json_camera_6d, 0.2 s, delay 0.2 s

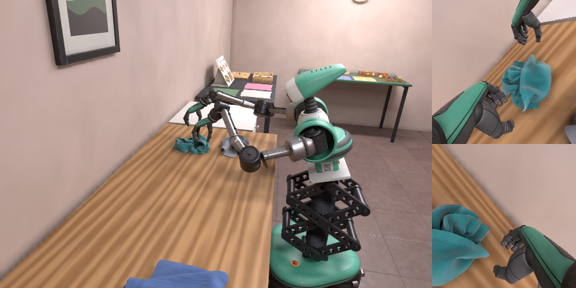R -139 -121 1935, -5 92 40, -100 -3 -7, 44, tips 15 17 124, 21 76 126, 4 76 125, -12 78 121, -28 79 110. L -68 -29 1705, -6 93 37, 89 22 -40, 40, tips 15 -19 125, 21 -74 126, 4 -74 125, -12 -75 122, -27 -76 109. Base. Camera 1540, 3 -92 -39
{"right": {"position": [-0.139, -0.121, 1.935], "rotation": [0.054, 0.399, -0.915, -0.997, -0.028, -0.071], "gripper": 0.044, "thumb": [0.015, 0.017, 0.124], "index": [0.021, 0.076, 0.126], "middle": [0.004, 0.076, 0.125], "ring": [-0.012, 0.078, 0.121], "little": [-0.028, 0.079, 0.110]}, "left": {"position": [-0.068, -0.029, 1.705], "rotation": [0.452, -0.306, 0.838, 0.890, 0.218, -0.400], "gripper": 0.040, "thumb": [0.015, -0.019, 0.125], "index": [0.021, -0.074, 0.126], "middle": [0.004, -0.074, 0.125], "ring": [-0.012, -0.075, 0.122], "little": [-0.027, -0.076, 0.109]}, "base": [0.000, 0.000, 0.000]}

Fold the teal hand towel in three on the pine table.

{"right": {"position": [-0.146, -0.115, 1.937], "rotation": [0.002, 0.378, -0.926, -0.999, -0.036, -0.017], "gripper": 0.044, "thumb": [0.015, 0.017, 0.124], "index": [0.021, 0.076, 0.126], "middle": [0.004, 0.076, 0.125], "ring": [-0.012, 0.078, 0.121], "little": [-0.028, 0.079, 0.110]}, "left": {"position": [-0.073, -0.024, 1.714], "rotation": [0.406, -0.338, 0.849, 0.913, 0.180, -0.365], "gripper": 0.040, "thumb": [0.015, -0.019, 0.125], "index": [0.021, -0.074, 0.126], "middle": [0.004, -0.074, 0.125], "ring": [-0.012, -0.075, 0.122], "little": [-0.028, -0.077, 0.109]}, "base": [0.000, 0.000, 0.000]}
